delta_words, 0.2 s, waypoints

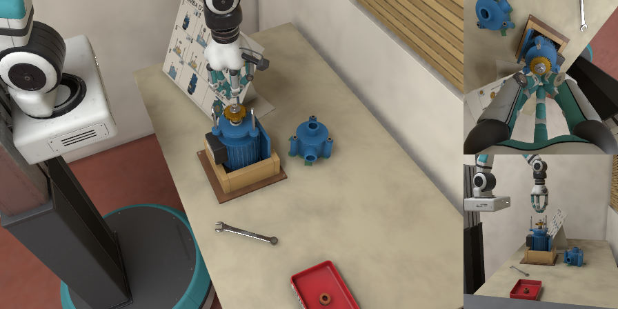R -53 664 725, 1 100 0, -100 1 8, 8, tips 0 -12 147, 12 -4 147, 7 10 147, -7 10 147, -12 -4 148. Base. Camera 973, -6 78 62, 100 8 0

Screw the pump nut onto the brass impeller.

R down 7 tipaway 0 close 2t500501499i498500499m499500499r501499500l501500499 B500500500
